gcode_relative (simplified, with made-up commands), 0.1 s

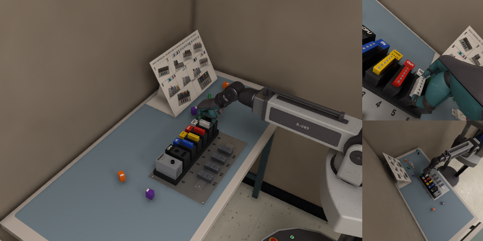R 626 -221 114, 2 2 -100, 95 -31 2, 23, tips 15 15 122, 15 74 123, 7 33 71, -8 29 65, -17 31 57. Base. Camera 448 968 1142, 18 -74 -65, -97 -24 1

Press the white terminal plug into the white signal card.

G91 G1 X0.2 Y-0.1 Z-2.2 A0.0 B0.0 C0.0 S8.4
